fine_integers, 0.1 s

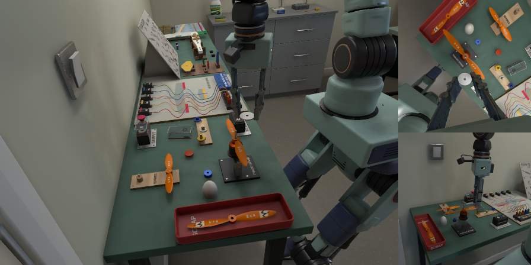R 342 10 161, -1 0 -100, 85 -53 0, 36. Camera 567 540 494, -15 -81 -57, -97 23 -8
34224,960,16104,-27431,-15273,78,3632

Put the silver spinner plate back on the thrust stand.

36628,3065,16304,-27836,-14403,186,0
